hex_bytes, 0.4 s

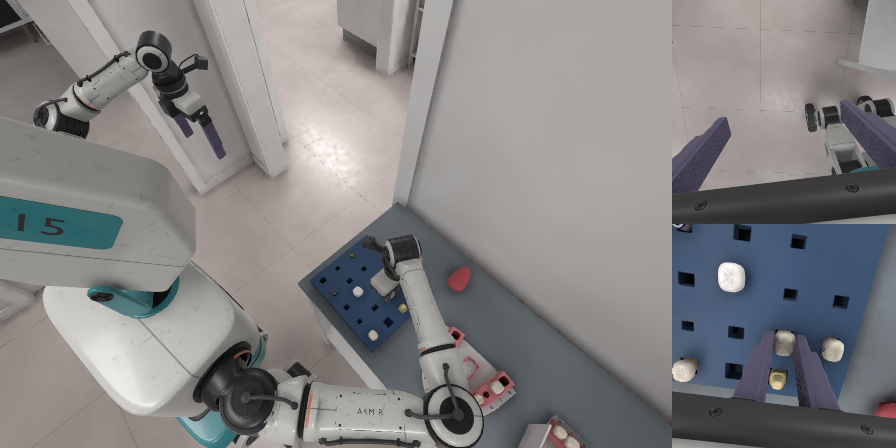R 101 883 304, -1 100 0, 76 1 65, 24. L -397 641 656, 0 100 0, 79 0 -62, 128. Base. Camera 1786, -5 86 51, 100 5 0

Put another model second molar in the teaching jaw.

7F47FD68B800801871DAD800800800800800800000800800800
